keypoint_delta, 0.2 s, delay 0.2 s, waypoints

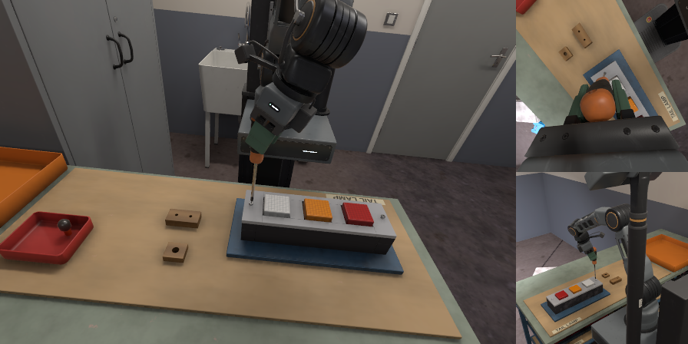R 27 214 402, -34 92 18, 47 -1 88, 33. Base. Camera 461, 5 58 81, 100 -8 0

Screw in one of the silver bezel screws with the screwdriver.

R504500548526499449461499392 B501500500
